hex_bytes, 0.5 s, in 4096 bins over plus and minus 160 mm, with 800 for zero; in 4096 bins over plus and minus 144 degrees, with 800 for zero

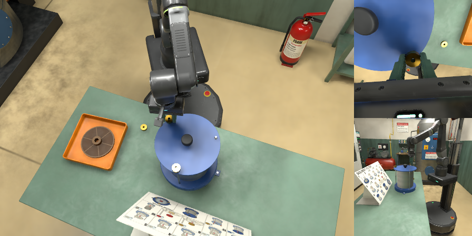R -84 907 460, -1 100 0, -99 -1 12, 27. Base. Camera 1170, -5 89 45, 100 6 0

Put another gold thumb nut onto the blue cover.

7F37FA88A8007FE7FDDFA800800800
